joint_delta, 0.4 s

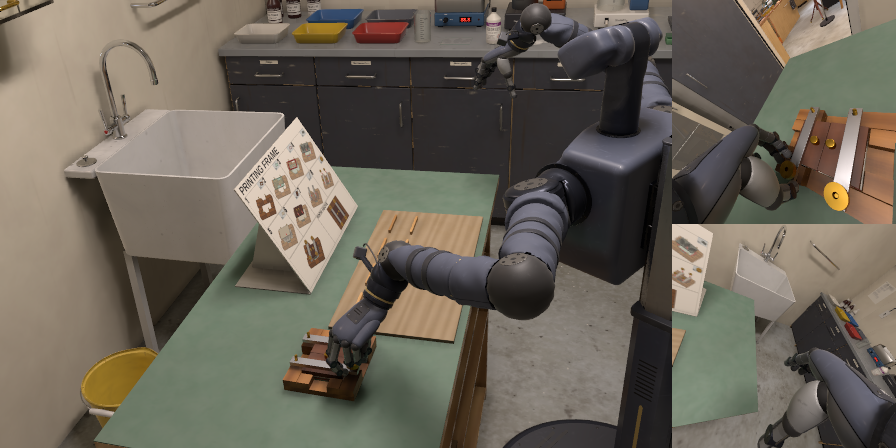R joints 96 53 -62 107 -106 97 -132, 538 -246 293, 0 0 -100, 100 0 0, 96, tips 15 -12 123, 21 106 124, 4 106 125, -13 107 122, -28 104 102. L joints 72 126 -91 137 47 -76 103, 225 566 56, 1 0 -100, -16 -99 0, 33, tips 15 -23 124, 24 -71 125, 6 -71 125, -10 -40 66, -21 -39 59. Torso joints 657. Base. Camera -607 1228 966, 68 -54 -50, -65 -75 -8

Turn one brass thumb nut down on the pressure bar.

L500500500500501500499491t500495500i500505500m500505500r500500499l500500500
